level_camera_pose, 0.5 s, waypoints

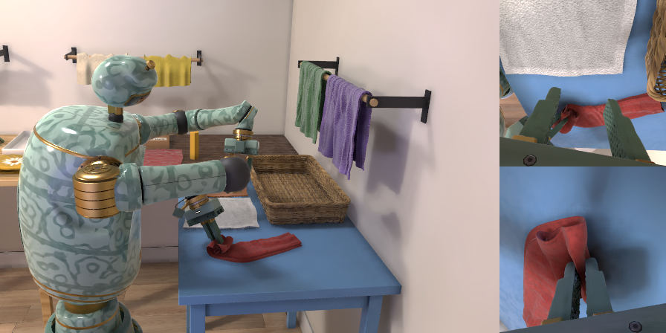R -71 684 1278, 46 86 -22, -77 51 37, 8. L -13 554 1498, -5 94 -34, 99 0 -17, 47. Base. Camera 715, 1 33 94, 100 -4 0
R482671570546586478423551537008 L497638624495594466599500483047 B500500500

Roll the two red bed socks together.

R477669568537591484416541536006
